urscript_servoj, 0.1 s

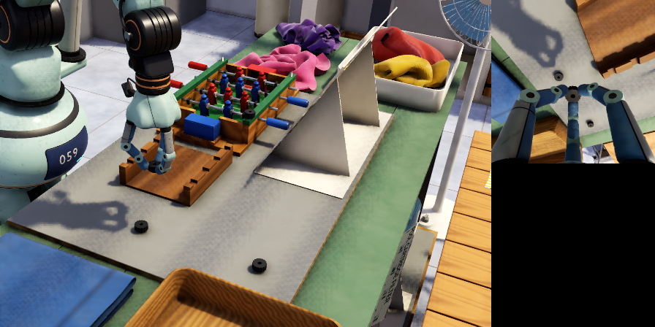R joints 21 13 117 5 41 -58, 370 -150 139, 1 -1 -100, 83 55 0, 19, tips 0 -17 145, 15 8 146, -15 9 145. Torso joints 230. Base. Camera 885 -962 726, -32 79 -52, 91 41 6
servoj([0.3704, 0.2211, 2.0456, 0.0856, 0.7078, -1.0127])
rq_move(222)
set_thumb([0.000, -0.017, 0.145])
set_index([0.015, 0.008, 0.146])
set_middle([-0.015, 0.009, 0.145])
set_torso([0.230])
set_base([0.000, 0.000, 0.0000])

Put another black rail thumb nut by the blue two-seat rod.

servoj([0.2871, 0.1488, 2.1536, 0.0816, 0.6733, -1.3744])
rq_move(248)
set_thumb([0.000, 0.002, 0.135])
set_index([-0.009, -0.007, 0.130])
set_middle([0.008, -0.004, 0.130])
